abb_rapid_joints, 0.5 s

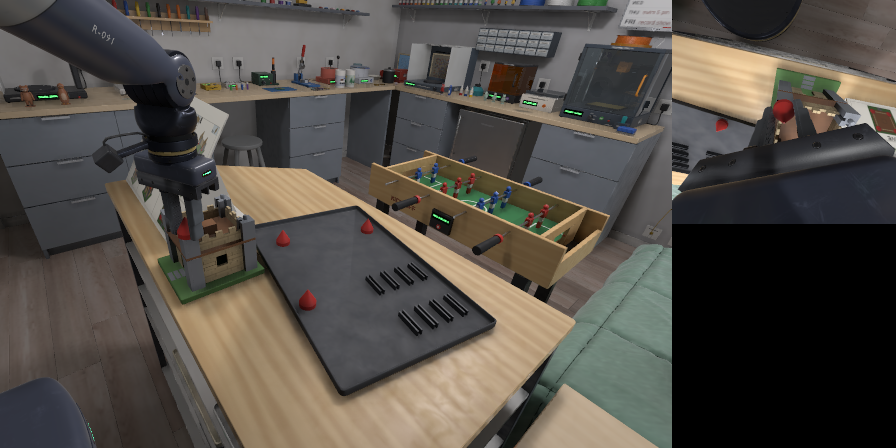R joints -39 22 97 0 60 10, 364 246 132, 0 1 -100, -48 88 1, 29. Torso joints 444. Base. Camera 238 -267 429, 56 66 -50, 78 -62 6
MoveAbsJ [-38.7,22.4,97.0,0.4,60.4,10.0], vmax, fine, tool0;
g_MoveTo 28.7;
Set_torso [443.7];
Set_base [0.0,0.0,0.0];

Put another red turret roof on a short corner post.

MoveAbsJ [-38.6,22.0,96.5,0.4,61.4,10.0], vmax, fine, tool0;
g_MoveTo 40.7;
